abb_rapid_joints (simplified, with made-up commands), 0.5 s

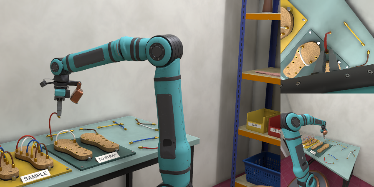R joints -20 1 105 3 70 138, 635 221 152, 5 7 -100, 87 -49 1, 10. Camera -980 1003 627, 77 -61 -21, -62 -79 1
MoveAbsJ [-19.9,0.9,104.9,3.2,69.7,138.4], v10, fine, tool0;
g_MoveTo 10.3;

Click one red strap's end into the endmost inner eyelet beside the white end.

MoveAbsJ [-11.7,-10.7,129.9,40.9,41.5,104.7], v400, fine, tool0;
g_MoveTo 0.3;
